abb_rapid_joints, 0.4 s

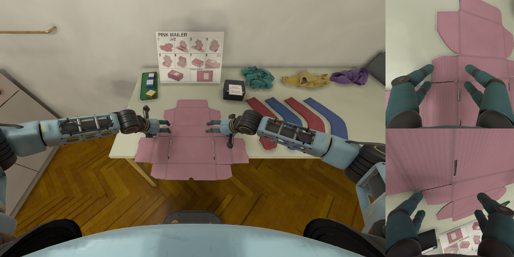R joints 54 51 -78 108 47 -51 -22, 516 -130 830, 45 30 -84, -1 94 33, 99, tips 20 -57 131, 19 58 131, -19 58 131, -19 -58 131. L joints 76 54 -105 106 55 -38 162, 521 153 826, 44 -32 -84, -3 -94 35, 57, tips 19 36 132, 19 -37 131, -19 -45 131, -19 37 131. Torso joints 699. Base. Head 0 54. Camera 127 0 1388, 58 0 -82, 0 -100 0
T_ROB_R: MoveAbsJ [53.9,51.1,-78.5,108.1,47.3,-51.3,-22.4], vmax, fine, tool0;
T_ROB_R: g_MoveTo 98.5;
T_ROB_R: Set_thumb [19.7,-57.0,131.3];
T_ROB_R: Set_index [18.6,57.7,130.9];
T_ROB_R: Set_middle [-18.6,57.7,130.9];
T_ROB_R: Set_ring [-18.6,-57.7,130.9];
T_ROB_L: MoveAbsJ [75.9,54.0,-104.9,106.4,54.9,-37.5,161.8], vmax, fine, tool0;
T_ROB_L: g_MoveTo 56.6;
T_ROB_L: Set_thumb [18.6,36.0,131.6];
T_ROB_L: Set_index [18.6,-36.8,131.3];
T_ROB_L: Set_middle [-18.6,-44.7,131.1];
T_ROB_L: Set_ring [-18.6,36.9,131.3];
Set_torso [698.7];
Set_base [0.0,0.0,0.0];
Set_head [-0.1,54.4];

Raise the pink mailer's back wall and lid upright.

T_ROB_R: MoveAbsJ [53.5,47.4,-80.3,118.6,36.4,-65.5,-11.1], vmax, fine, tool0;
T_ROB_R: g_MoveTo 99.2;
T_ROB_R: Set_thumb [18.7,-57.6,131.5];
T_ROB_R: Set_index [18.6,58.1,130.8];
T_ROB_R: Set_middle [-18.6,58.1,130.8];
T_ROB_R: Set_ring [-18.6,-58.1,130.8];
T_ROB_L: MoveAbsJ [72.2,58.7,-99.9,95.8,98.7,-23.6,116.4], vmax, fine, tool0;
T_ROB_L: g_MoveTo 40.5;
T_ROB_L: Set_thumb [18.6,29.6,131.4];
T_ROB_L: Set_index [18.6,-30.1,131.1];
T_ROB_L: Set_middle [-18.6,-36.3,131.1];
T_ROB_L: Set_ring [-18.6,30.1,131.1];
